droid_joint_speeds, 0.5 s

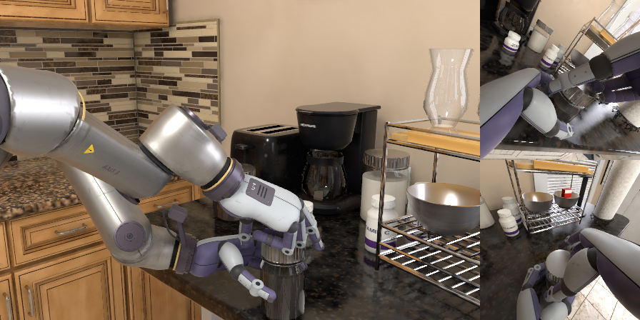R joints -33 28 105 -74 44 133, 595 -31 116, 30 37 -88, 75 -66 -2, 62, tips 14 -3 137, 28 113 138, 6 38 94, -11 28 81. L joints -30 38 117 20 -45 48, 597 -40 55, 48 -81 -33, -87 -50 -1, 77, tips 16 -6 137, 27 -100 138, 5 -100 138, -16 -100 134. Camera 253 -624 413, 41 88 -23, 91 -42 0

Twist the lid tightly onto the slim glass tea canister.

[0.02, -0.05, 0.01, 0.05, -0.08, -0.19, 0.43, 0.002, 0.001, 0.000, 0.000, -0.013, 0.001, 0.000, -0.001, 0.006, 0.000, 0.002, 0.008, 0.00, 0.12, 0.00, -0.15, -0.21, 0.23, 0.07, 0.000, 0.013, 0.000, 0.001, -0.008, 0.001, 0.000, -0.009, 0.000, -0.001, -0.010, 0.000]
